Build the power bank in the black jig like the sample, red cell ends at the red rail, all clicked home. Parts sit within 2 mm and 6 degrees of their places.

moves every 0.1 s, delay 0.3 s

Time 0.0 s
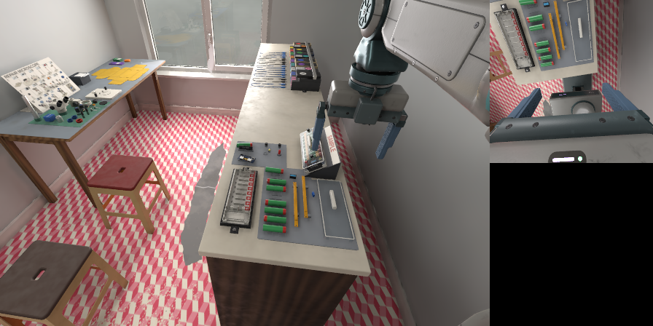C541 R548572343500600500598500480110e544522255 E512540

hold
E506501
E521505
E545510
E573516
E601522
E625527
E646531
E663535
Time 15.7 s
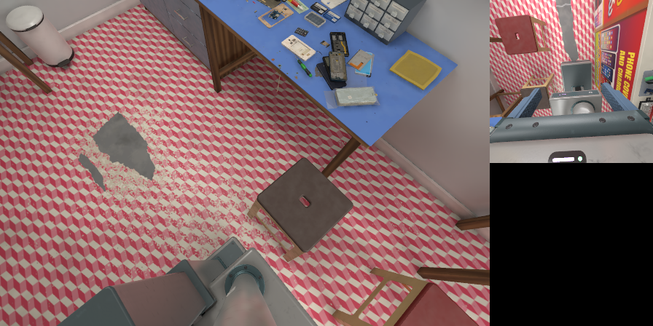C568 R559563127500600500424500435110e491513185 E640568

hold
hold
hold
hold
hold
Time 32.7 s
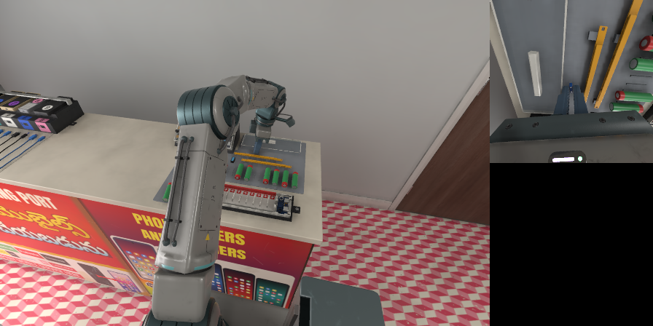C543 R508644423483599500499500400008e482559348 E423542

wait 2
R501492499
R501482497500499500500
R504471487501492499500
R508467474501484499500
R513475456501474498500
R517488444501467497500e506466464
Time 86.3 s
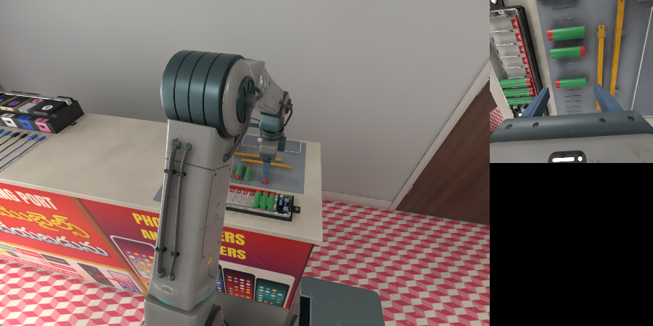C543 R517635391500600500520500598080e488534319 E423542

R500508500
R501515500
R501517500
R501514500
R500508499
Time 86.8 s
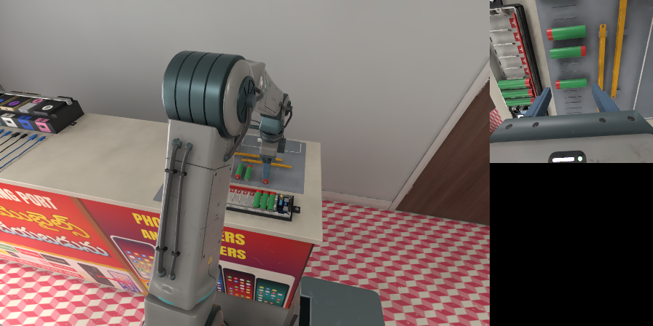C543 R517637391500600500520500598073e488535319 E423542

R500504500
hold
hold
hold
R500499500500500500477
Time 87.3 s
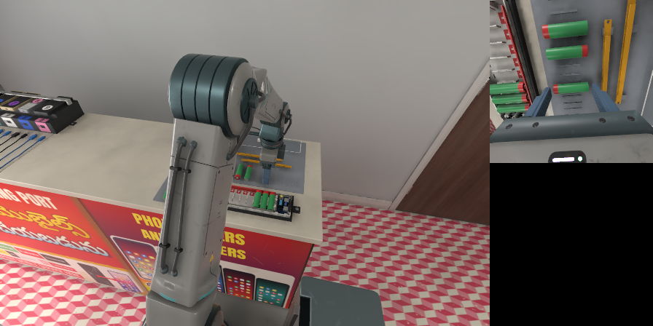C543 R517643391500600500520500598073e489536322 E423542

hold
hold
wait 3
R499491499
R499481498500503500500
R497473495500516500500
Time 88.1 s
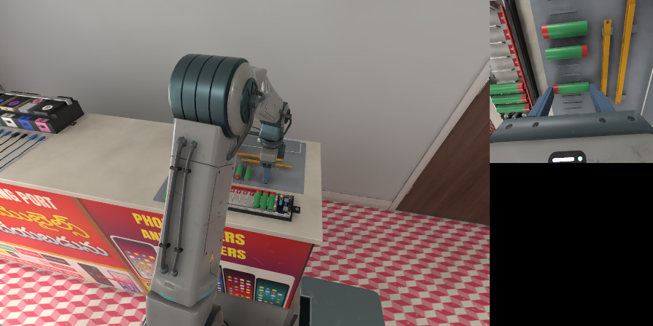C543 R517642391500600500520500598064e489536322 E423542

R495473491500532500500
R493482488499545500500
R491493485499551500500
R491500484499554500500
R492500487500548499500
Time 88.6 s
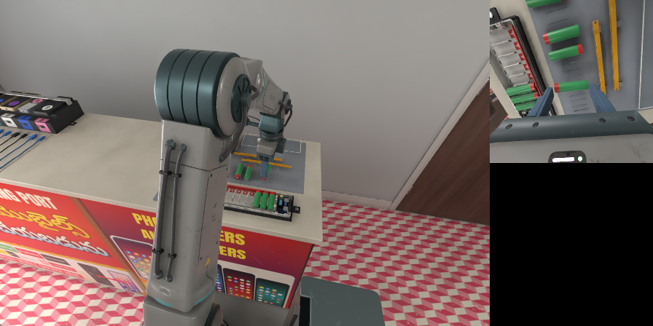C543 R516633389500600500542500591065e486533317 E423542

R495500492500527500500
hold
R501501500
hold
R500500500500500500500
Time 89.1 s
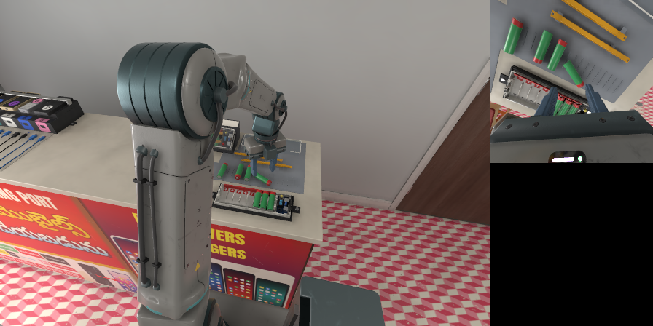C543 R512631383500600501594499535050e480530312 E423542

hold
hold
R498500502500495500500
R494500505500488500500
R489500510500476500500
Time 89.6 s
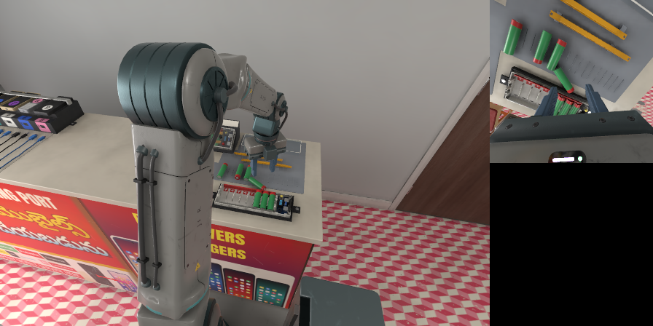C543 R512632382500600501594500534050e480530312 E423542

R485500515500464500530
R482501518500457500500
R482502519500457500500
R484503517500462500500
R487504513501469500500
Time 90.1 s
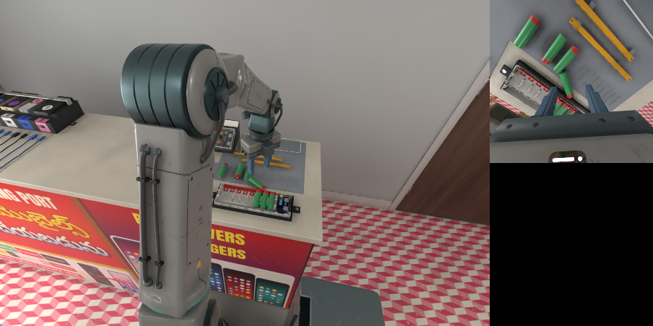C543 R508632386500600500579500562055e480531314 E423542

R491506509501478500500
R494507505500487500500
R497506503500494500500
R499504501
hold
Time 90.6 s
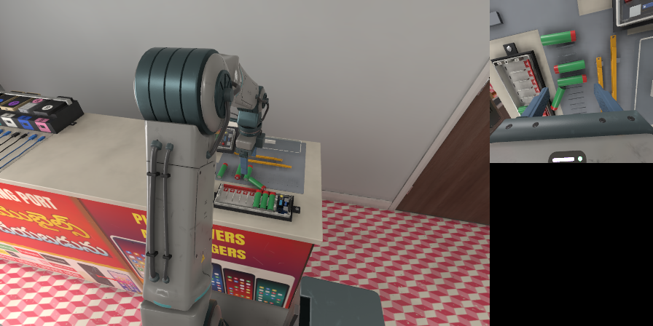C543 R501634394500600500528500596080e481533318 E423542

hold
hold
R500509500500500500493
R500516499
R500518499
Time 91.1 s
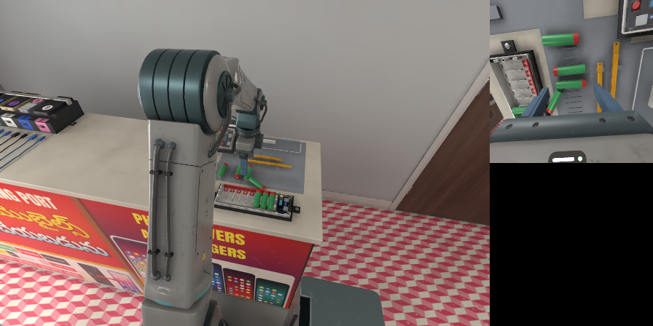C543 R500635394500600500523500597080e481534319 E423542

R500513500
R500507500
R500504500
hold
hold
